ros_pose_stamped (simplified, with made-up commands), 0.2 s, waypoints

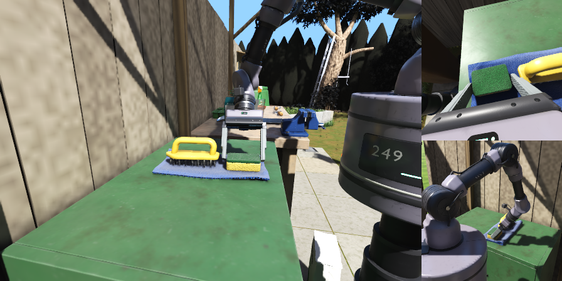R 332 -302 39, 37 44 -82, 77 -64 0, 100. Camera 727 156 251, -51 -82 -26, -85 53 -1
pose: {position: {x: 0.3317, y: -0.3021, z: 0.0389}, orientation: {x: -0.865, y: -0.403, z: -0.270, w: 0.126}}
gripper: {position: 0.1003}

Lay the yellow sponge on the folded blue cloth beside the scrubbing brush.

pose: {position: {x: 0.3234, y: -0.3109, z: 0.0749}, orientation: {x: -0.865, y: -0.403, z: -0.271, w: 0.126}}
